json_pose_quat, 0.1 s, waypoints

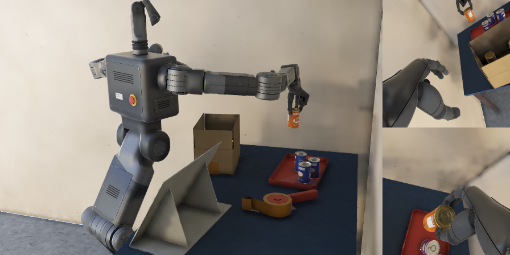R 618 -304 1026, -6 6 -100, 99 10 -5, 45, tips 15 16 124, 24 77 125, 6 76 125, -10 41 58, -21 40 52. L 419 246 1114, 12 -12 -98, -69 70 -17, 75, tips 15 -2 124, 24 -92 125, 6 -91 125, -10 -40 66, -21 -39 59. Base. Camera -1048 -1508 1592, 62 72 -30, 75 -66 -4
{"right": {"position": [0.618, -0.304, 1.026], "rotation": [0.043, -0.670, -0.741, -0.005], "gripper": 0.045, "thumb": [0.015, 0.016, 0.124], "index": [0.024, 0.077, 0.125], "middle": [0.006, 0.076, 0.125], "ring": [-0.010, 0.041, 0.058], "little": [-0.021, 0.040, 0.052]}, "left": {"position": [0.419, 0.246, 1.114], "rotation": [0.034, -0.379, 0.921, -0.081], "gripper": 0.075, "thumb": [0.015, -0.002, 0.124], "index": [0.024, -0.092, 0.125], "middle": [0.006, -0.091, 0.125], "ring": [-0.010, -0.040, 0.066], "little": [-0.021, -0.039, 0.059]}, "base": [0.000, 0.000, 0.000]}

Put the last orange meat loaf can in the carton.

{"right": {"position": [0.613, -0.298, 1.060], "rotation": [0.045, -0.669, -0.742, -0.004], "gripper": 0.032, "thumb": [0.016, 0.039, 0.119], "index": [0.023, 0.064, 0.123], "middle": [0.006, 0.064, 0.122], "ring": [-0.010, 0.041, 0.057], "little": [-0.021, 0.041, 0.051]}, "left": {"position": [0.418, 0.247, 1.113], "rotation": [0.035, -0.379, 0.921, -0.080], "thumb": [0.014, -0.003, 0.124], "index": [0.023, -0.092, 0.125], "ring": [-0.010, -0.040, 0.067]}}
